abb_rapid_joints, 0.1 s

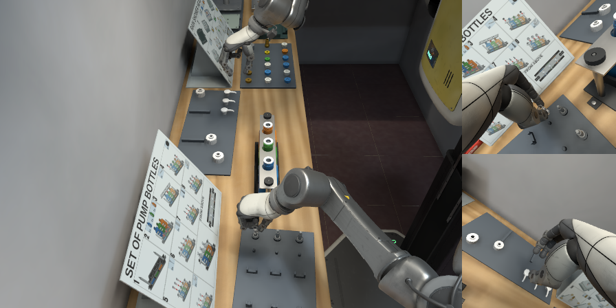R joints 82 77 -113 124 26 -46 99, 601 -301 1082, 0 0 -100, 100 0 0, 33, tips 15 26 134, 26 75 135, 7 75 135, -11 44 71. L joints 24 52 -59 120 14 -62 60, 544 205 943, 1 0 -100, -97 26 -1, 1, tips 16 -37 134, 17 -61 136, 7 -48 74, -11 -44 65. Torso joints 901. Base. Camera 550 769 1760, 6 -71 -70, -100 -4 -4
T_ROB_R: MoveAbsJ [81.7,77.1,-113.2,124.3,26.4,-46.5,99.3], vmax, fine, tool0;
T_ROB_R: g_MoveTo 32.9;
T_ROB_R: Set_thumb [14.5,26.0,133.8];
T_ROB_R: Set_index [25.5,74.8,135.0];
T_ROB_R: Set_middle [7.3,75.3,135.3];
T_ROB_R: Set_ring [-10.8,43.8,70.9];
T_ROB_L: MoveAbsJ [24.3,52.4,-58.9,119.9,14.4,-62.0,59.9], vmax, fine, tool0;
T_ROB_L: g_MoveTo 0.7;
T_ROB_L: Set_thumb [16.4,-37.3,134.0];
T_ROB_L: Set_index [17.3,-60.7,135.6];
T_ROB_L: Set_middle [6.9,-47.8,73.6];
T_ROB_L: Set_ring [-10.7,-43.6,64.6];
Set_torso [901.0];
Set_base [0.0,0.0,0.0];

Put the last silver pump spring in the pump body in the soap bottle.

T_ROB_R: MoveAbsJ [81.6,77.1,-113.2,124.3,26.3,-46.5,99.3], vmax, fine, tool0;
T_ROB_R: g_MoveTo 33.4;
T_ROB_R: Set_thumb [14.6,25.4,133.8];
T_ROB_R: Set_ring [-10.8,43.3,70.1];
T_ROB_L: MoveAbsJ [28.1,50.5,-59.9,125.0,15.3,-69.7,62.4], vmax, fine, tool0;
T_ROB_L: g_MoveTo 0.0;
T_ROB_L: Set_thumb [17.3,-46.3,131.3];
T_ROB_L: Set_index [18.3,-51.7,132.6];
T_ROB_L: Set_middle [6.9,-47.8,70.6];
T_ROB_L: Set_ring [-10.7,-44.6,61.7];
